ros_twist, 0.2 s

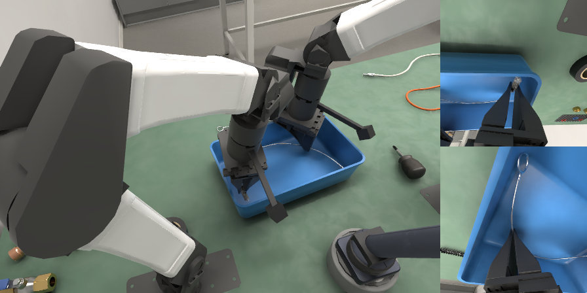R 263 -41 18, 6 12 -99, -71 70 4, 2. L 186 147 44, 22 9 -97, 5 99 11, 9. Camera -92 219 500, 66 -10 -74, -25 -96 -10

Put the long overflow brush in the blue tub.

right_twist: {linear: {x: 0.000, y: 0.000, z: 0.000}, angular: {x: 0.00, y: 0.00, z: 0.00}}
right_gripper: {position: 0.001}
left_twist: {linear: {x: 0.001, y: -0.005, z: -0.064}, angular: {x: 0.15, y: 0.12, z: 0.01}}
left_gripper: {position: 0.008}
